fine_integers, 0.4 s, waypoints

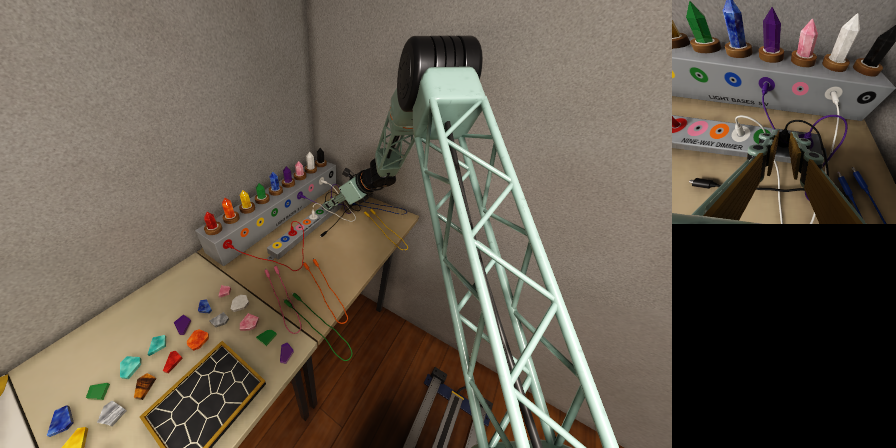R 1059 199 62, 44 55 -70, 78 -63 0, 22. Base. Head -2 40. Camera 65 207 774, 77 -3 -64, -4 -100 0
105860,19924,6196,-23690,-11355,-9843,2168,0,0,0,-361,6967

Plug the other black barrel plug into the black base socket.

104506,18205,11374,-23135,-13095,-9396,2165,-3,2,3,-355,6969
